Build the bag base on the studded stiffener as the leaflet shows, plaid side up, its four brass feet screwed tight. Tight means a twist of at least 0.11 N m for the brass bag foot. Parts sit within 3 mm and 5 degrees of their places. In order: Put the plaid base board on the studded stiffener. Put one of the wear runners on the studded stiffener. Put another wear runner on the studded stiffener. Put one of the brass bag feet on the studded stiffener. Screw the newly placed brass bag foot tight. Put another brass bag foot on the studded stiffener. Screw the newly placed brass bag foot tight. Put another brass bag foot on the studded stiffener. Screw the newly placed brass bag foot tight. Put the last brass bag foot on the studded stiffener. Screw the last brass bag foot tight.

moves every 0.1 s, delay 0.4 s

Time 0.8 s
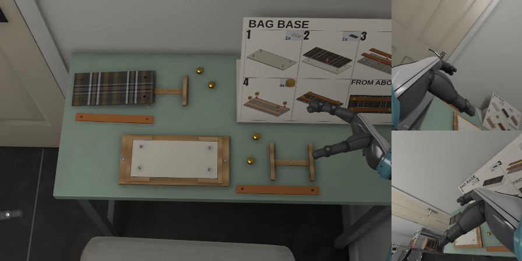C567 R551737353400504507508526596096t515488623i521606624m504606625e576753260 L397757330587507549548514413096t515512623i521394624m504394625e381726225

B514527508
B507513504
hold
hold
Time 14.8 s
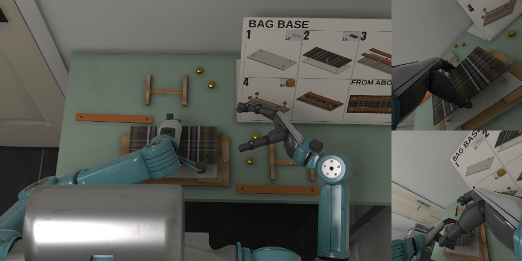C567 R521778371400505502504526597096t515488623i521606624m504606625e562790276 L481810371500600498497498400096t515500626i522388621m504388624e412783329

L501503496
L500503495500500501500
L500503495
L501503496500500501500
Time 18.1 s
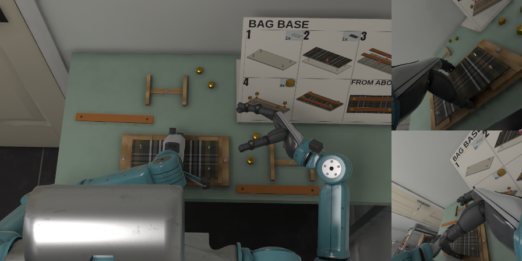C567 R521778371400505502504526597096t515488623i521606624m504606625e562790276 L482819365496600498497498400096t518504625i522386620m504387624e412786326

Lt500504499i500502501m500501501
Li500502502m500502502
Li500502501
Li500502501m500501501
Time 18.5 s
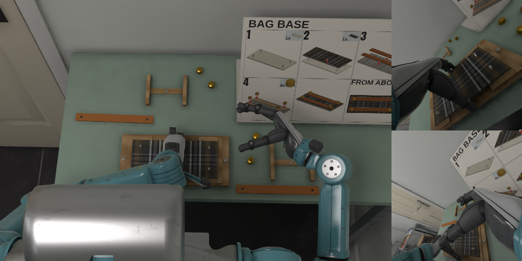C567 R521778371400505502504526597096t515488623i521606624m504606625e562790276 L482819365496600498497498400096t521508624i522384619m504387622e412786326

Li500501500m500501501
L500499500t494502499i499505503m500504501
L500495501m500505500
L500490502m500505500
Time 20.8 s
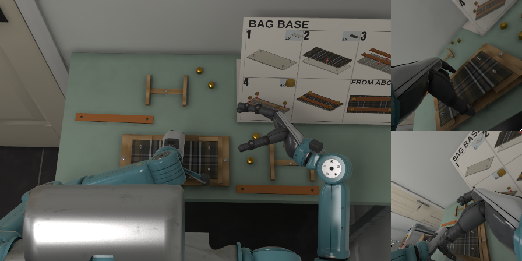C567 R521778371400505502504526597096t515488623i521606624m504606625e562790276 L482815366496600498497498400072t515513622i516395623m506456576e413785327

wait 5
L500488500t500493502i499506502
L498478502501500500500t500486502i499514502
L489477508504500498500t500484500i500518496
L478482516508500495500t500486495
L468488523512500492500t500488488i500510486
L462495526514501492500t501489484i501511486e448500496
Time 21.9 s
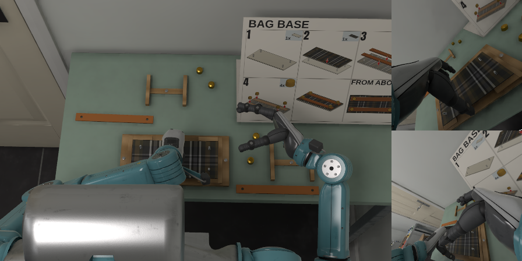C567 R521778371400505502504526597096t515488623i521606624m504606625e562790276 L482811366496600498497498400067t515509623i515398624m507456574e413784328

L461502528512501493500t501490487i501510489e448497494
L461507529507500495500t501489493i501509496e454495492
L462512530499500499500t500496498i500500499e466491498
L463517530491501504500t500498499i500502500e477487506
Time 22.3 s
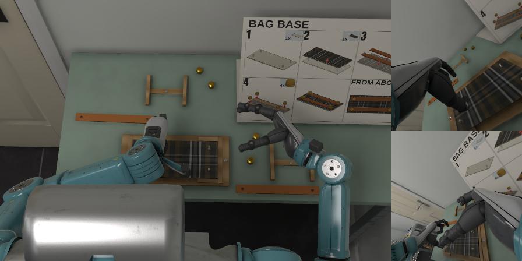C567 R521779371400505502504526597096t515488623i521606624m504606625e562790276 L472804374504599512497512401037t516490616i515418615m507456574e404784329

L467518529489501505500t500498500i500502500e486487510
L472517525490500505500t500497500e492489509
L479514518492500504500t499500500
L486509512495500503500t500497499i501504499m500500498
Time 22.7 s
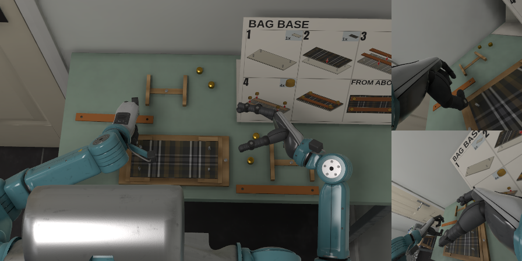C567 R521778371400505502504526597096t515488623i521606624m504606625e562790276 L455808387508598517497517402023t517480607i516426608m507456574e384782327

L491506507497500502500t500501500i500501500m499500500
L495503505498500501500t500498499i500502499m500500499
L497502503t501500500i499498500m500500501
Li500498500
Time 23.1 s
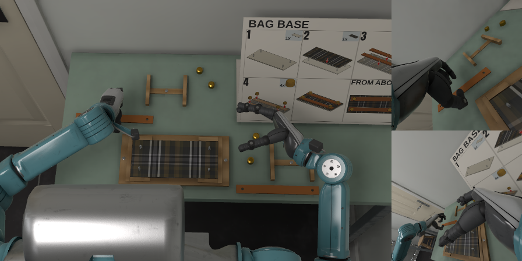C567 R521778371400505502504526597096t515488623i521606624m504606625e562790276 L444815396502600503495503400020t516478607i517429608m507456574e380777331

L499501500t500500501
hold
hold
hold
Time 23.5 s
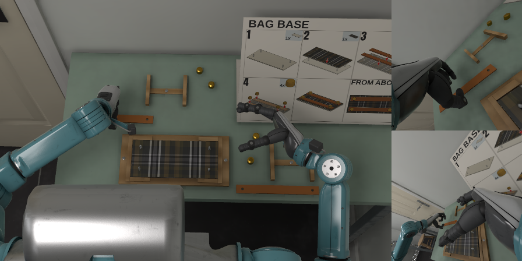C567 R521779371400505502504526597096t515488623i521606624m504606625e562790276 L442816398500600500495500400018t517476606i517430607m506456574e380776332

hold
L500510501499500500500
L500520501
L501521500
L500517500
L500512500
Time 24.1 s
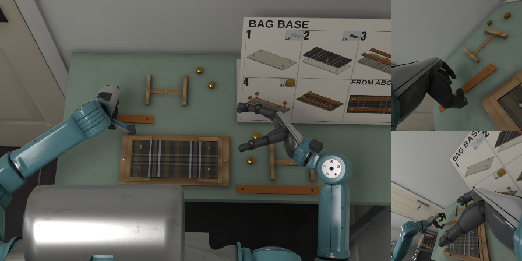C567 R521778371400505502504526597096t515488623i521606624m504606625e562790276 L442817398500600500495500400019t517476607i517429607m506456574e380776332

L500508500
L500504500
Li500500501
hold
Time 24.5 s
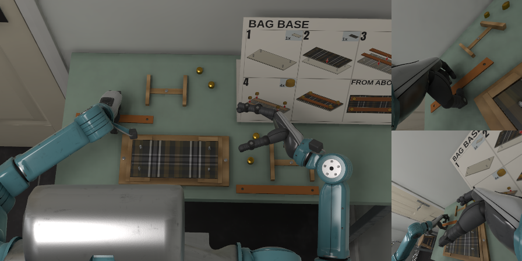C567 R521778371400505502504526597096t515488623i521606624m504606625e562790276 L442825398500600499495499400019t517476607i517429607m506456574e381778330

hold
L499500500t501495500i500504501
L500499500
L500499500i501505500
Li500505500
Lt500499500i501505500
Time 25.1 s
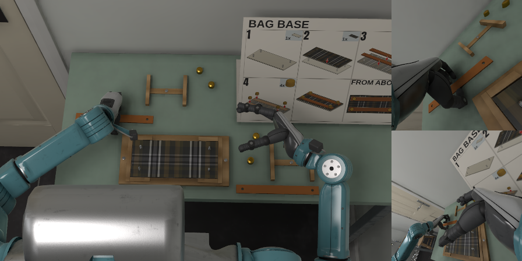C567 R521778371400505502504526597096t515488623i521606624m504606625e562790276 L442826398501600500495500400019t517477607i517430607m506456574e381779330

Lt500498500i500505500
Lt500497500i501505500
Lt500501499i500501499
Lt500498498i500503498m500500499
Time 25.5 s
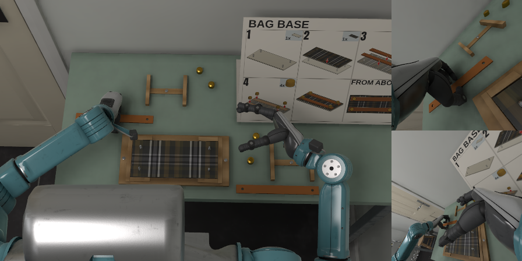C567 R521778371400505502504526597096t515488623i521606624m504606625e562790276 L442826398500600500495500400011t518472607i518436608m506456574e381779330

Lt500496497i500504497m500500497
Lt501494498i501505498
Li501506498m500500497
Li501507497m499503499
Lm499503499
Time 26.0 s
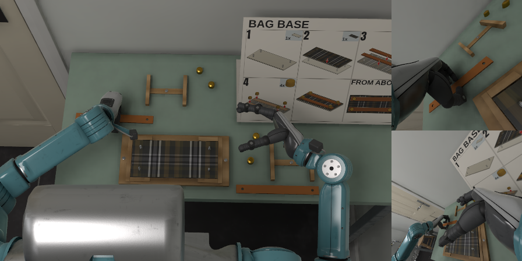C567 R521778371400505502504526597096t515488623i521606624m504606625e562790276 L442826398500600500495500400009t517472606i518439608m506456574e381778330

Lt500495497m499503499
Lm500503499
Lm500503499
Lm500503499
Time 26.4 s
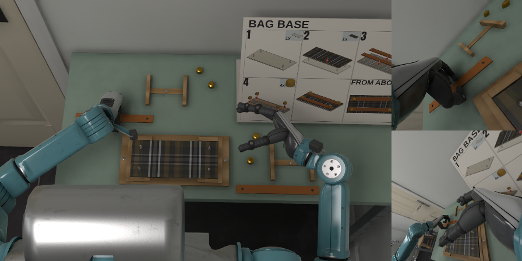C567 R521778371400505502504526597096t515488623i521606624m504606625e562790276 L442826398500600500495500400008t518470607i518438608m506457571e381778330

hold
hold
hold
hold
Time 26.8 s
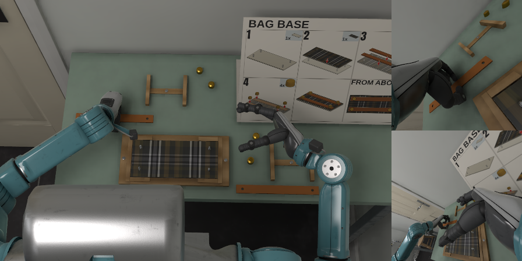C567 R521778371400505502504526597096t515488623i521606624m504606625e562790276 L442826398500600500495500400006t518470607i518438608m506461570e381778330

L500495500
L500489500
L500482500
L500476499501500500500
L504469497504500498500e494492505
L511464494507500496500
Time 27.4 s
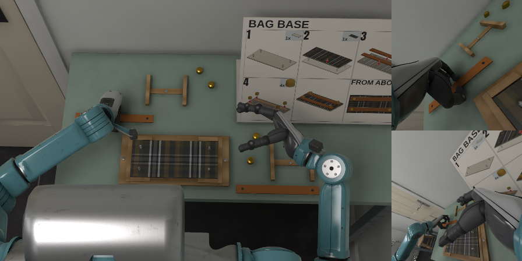C567 R521779371400505502504526597096t515488623i521606624m504606625e562790276 L442824398500600500495500400005t518470607i518438608m505463569e381778330

L524468487509500496500
L536477481509500495500
L543485478509500495500
L544492477507500496500
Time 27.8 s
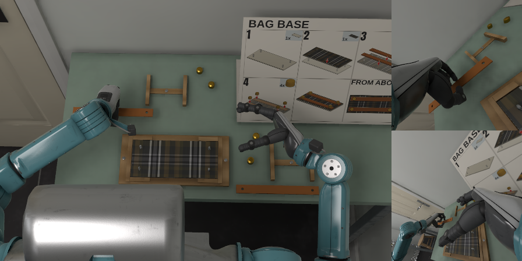C567 R521778371400505502504526597096t515488623i521606624m504606625e562790276 L443813398502600504495504400005t518470607i518438608m505463569e380776331

L544504478499500500500e536508503
L544513481492500504500e544502508
L539518484489500506500
L533519486490500505500
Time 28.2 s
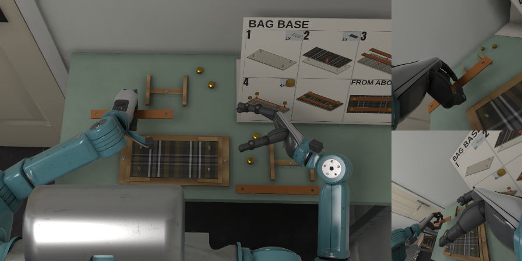C567 R521779371400505502504526597096t515488623i521606624m504606625e562790276 L459804390510598517496518402005t518470607i518438608m505463569e385779331

L523515489493500504500
L515510493495500502500
L510506496497500501500
L506504497498500501500
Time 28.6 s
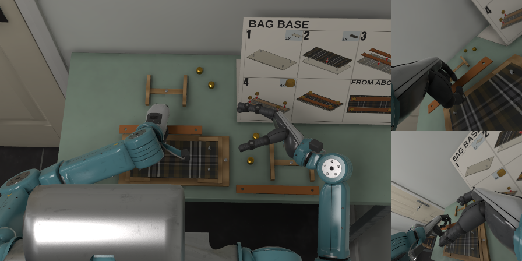C567 R521779371400505502504526597096t515488623i521606624m504606625e562790276 L476809381504600507496507400005t518470607i518438608m505463569e402781332

L504503498
hold
L501501500
hold
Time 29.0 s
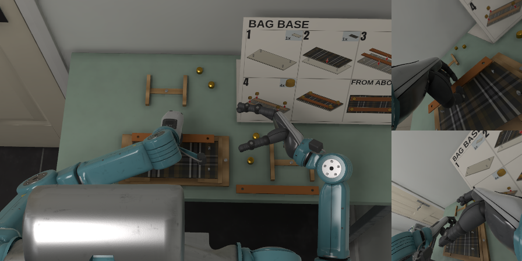C567 R521779371400505502504526597096t515488623i521606624m504606625e562790276 L482813378501600500496500400005t518470607i518438608m505463569e411781332

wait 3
L500501499
L499502497
L499503496500501499500
L500504496
L500504496500500499500
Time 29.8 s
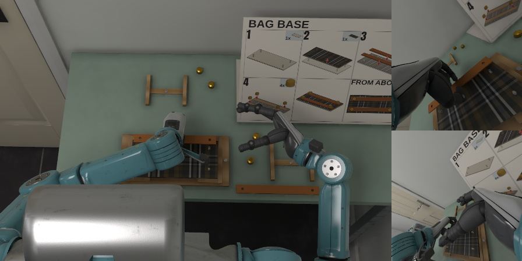C567 R521778371400505502504526597096t515488623i521606624m504606625e562790276 L483814378500600500496500400005t518470607i518438608m505463569e413781332

L500504496
L500504497500500499500
L500504497
L500505498
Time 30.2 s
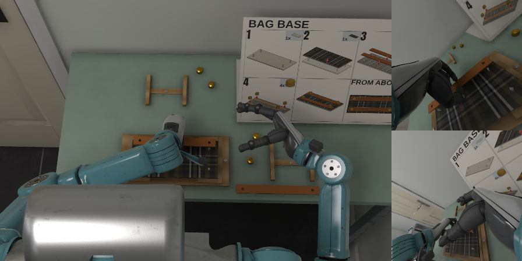C567 R521778371400505502504526597096t515488623i521606624m504606625e562790276 L483815376501600500495500400005t518470607i518438608m505463569e412782331

L500505499
L500506500
L500506500
L500505500
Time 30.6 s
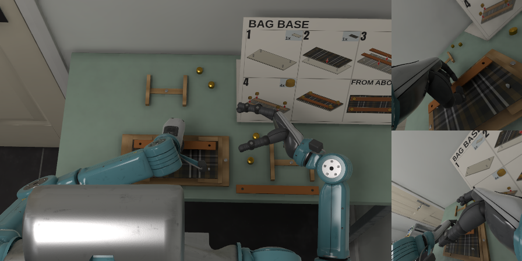C567 R521778371400505502504526597096t515488623i521606624m504606625e562790276 L483817375502600500495500400005t518470607i518438608m505463569e411783329

L500505500
L500505500
hold
L500500500
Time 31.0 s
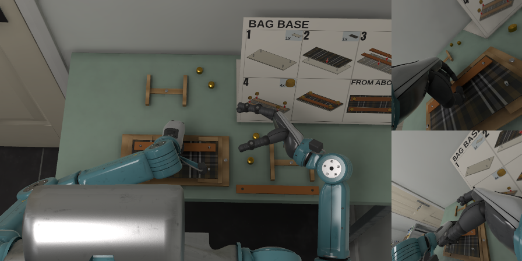C567 R521778371400505502504526597096t515488623i521606624m504606625e562790276 L483820375502600500495500400005t518470607i518438608m505463569e411784329

hold
hold
hold
hold
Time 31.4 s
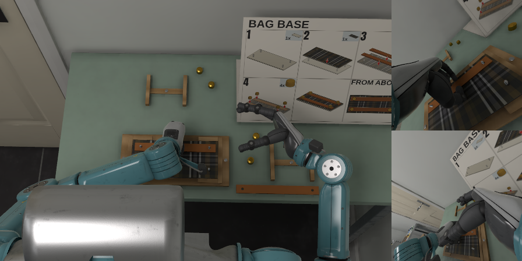C567 R521778371400505502504526597096t515488623i521606624m504606625e562790276 L483821375503600500495500400005t518470607i518438608m505463569e411784328

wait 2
Ri498500500m500487500
Ri496500500m500461491
Ri495500500m501444468
Rm502454454
Ri498500500m502478460
hold
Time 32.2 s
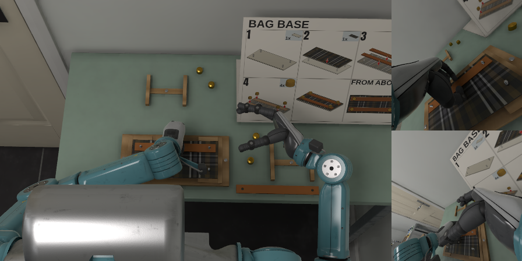C567 R521778371400505502504526597096t515488623i520606624m504598625e562790276 L483821375502600500495500400005t518470607i518438608m505463569e411784328

hold
hold
R504504497503500494500t500504501i500496501 Lt500497498i501504498
R507508494507501488500t500510501i500490501 Lt500499500i500501500
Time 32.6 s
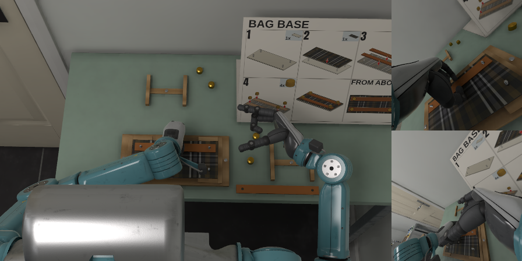C567 R521778371400505502504526597071t515488623i516605624m506544578e562790276 L483821375502600500495500400005t518470607i518438608m505463569e411784328

R509510492509501485500t500512501i500488501 Lt500501500i500499500
R509511491509501484500t500512499i500487495 L499498500t500502500i500498500
R509511491509501483500t500511494i500487488 L499488500t500503500i500497500
R509511491510501483500t500512487i500487483 L498476500501500500500t499506501i499494500m500498502
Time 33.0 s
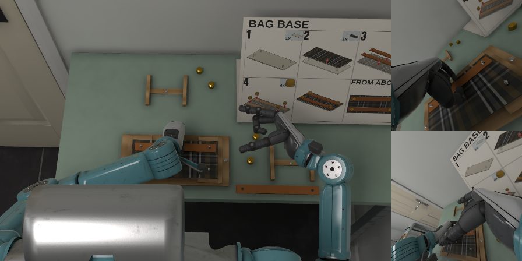C567 R522780370401511503505523597068t515490624i516602625m506544574e563790276 L483821375502600500495500400005t518470607i518438608m505463569e411784328

R509511491510501483500t500511484i500489488 L488470502504501499500t499505500i499494499m501496503
R508511491509501484500t501509488i501490494 L474472505508501498500m501495504
R508511491509500484500t501510494i501497499 L460480507512502498500t500501499i500498500
R508512491509500483500t500503498i500496500 L451488508514502498500m500498502e443499492
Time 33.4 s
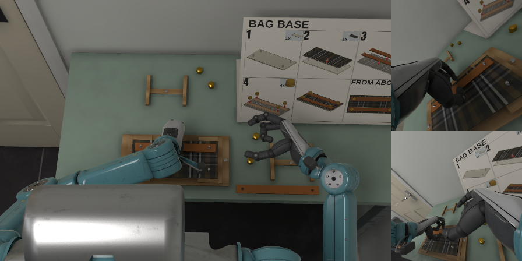C567 R526785367406534508511507599041t516507621i516583617m506544574e565788270 L483817375502600500495500400009t518473607i518435608m505463569e411784329

R508512491509501483500t500505499i500498500 L447492509515502497500e437496487
R508512491509501484500 L446493509515502497500m500499501e436492481
R508512491507501484500 L446493509516503497500
R508513491504501483500t500500499i501496499m500500499 L446492509515503498500
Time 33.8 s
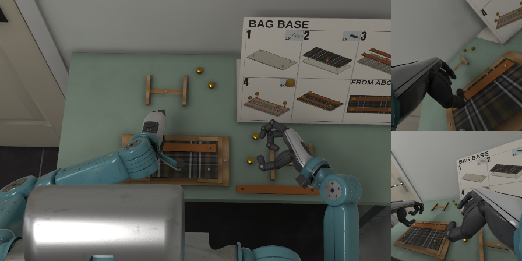C567 R531791363417554515511490599024t517520607i517573608m506544574e565787263 L470807378506599514493514401018t517477607i517430608m506458573e400783329

R508514491499500482500t500498500i500499500m500499500 L447492509509503500500
R509514491495501482500t500501500i500498499m500499500 L448492511504502502500e453469484
R510514491493501483500i500502500m500500501 L448492512501502502500e457464486
R509515491492501483500 L447491511500502502500e460462484
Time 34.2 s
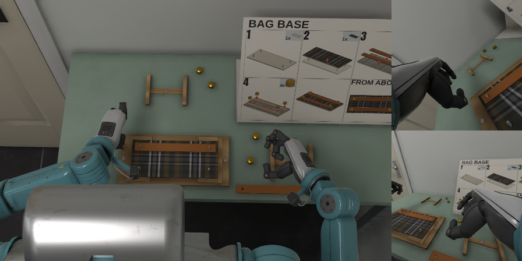C567 R535797359434571523509477597019t516523606i517571608m506544574e563785256 L447803383511593536491537407019t517477606i517430608m506457574e373780322

R509515491492501482500 L447491511500503502500e465461482
R509515491493501482500 L450491511501502502500e471463482
R509515491493501482500 L459493509501502502500
R509515492493501482500 L470496506
